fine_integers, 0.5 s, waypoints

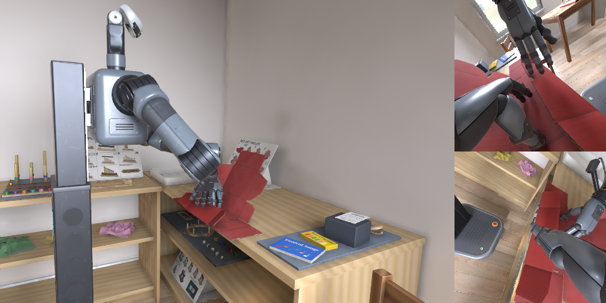R 352 -117 836, -12 -43 -89, 26 86 -45, 29, tips 59 103 74, 33 144 95, 6 153 101, -22 146 96. L 466 47 778, -12 -2 -99, 0 100 -2, 78, tips 17 -1 124, 28 -96 125, 6 -94 123, -13 -41 66. Base. Camera -182 -1169 1216, 51 85 -13, 86 -51 3
35248,-11675,83598,-4347,-29665,7023,2864,5871,10332,7351,3349,14410,9521,560,15282,10122,-2202,14555,9569,46593,4702,77833,3,-30247,297,7803,1701,-54,12365,2809,-9620,12495,560,-9396,12308,-1317,-4073,6557,0,0,0

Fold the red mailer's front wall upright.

36040,-11977,83016,-4666,-29211,7749,2834,5795,10313,7351,3323,14510,9375,560,15249,10104,-2208,14607,9301,46302,4914,76875,-83,-30031,-85,7878,1692,26,12356,2798,-9608,12498,560,-9479,12478,-1321,-4072,6523,6,0,4
